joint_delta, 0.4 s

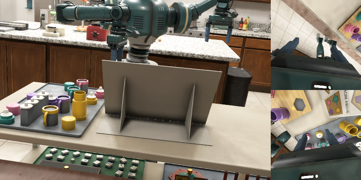R joints 90 51 -84 96 -89 96 -11, 485 -262 210, -1 0 -100, 82 -57 0, 62. L joints -23 127 34 117 123 -80 42, 372 282 310, 0 0 -100, 0 -100 0, 110. Torso joints 450. Base. Camera 1753 -590 494, -91 30 -29, 29 95 8

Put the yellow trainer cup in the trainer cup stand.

R527509481328496504357501 L501501501499501499500500 T499 B500500500
